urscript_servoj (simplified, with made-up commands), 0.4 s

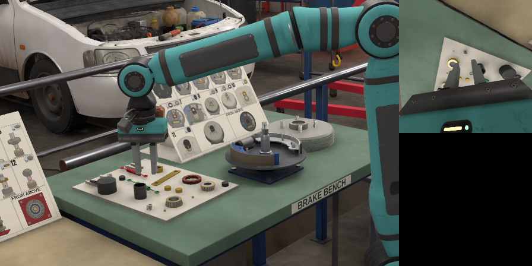R joints -25 0 104 0 76 93, 596 253 914, -1 0 -100, 92 38 -1, 28. Camera -313 1446 1466, 51 -81 -30, -85 -52 -5
servoj([-0.4410, 0.0050, 1.8206, 0.0024, 1.3187, 1.6162])
rq_move(191)

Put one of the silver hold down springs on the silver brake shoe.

servoj([-0.4416, 0.0273, 1.9093, 0.0045, 1.2033, 1.6169])
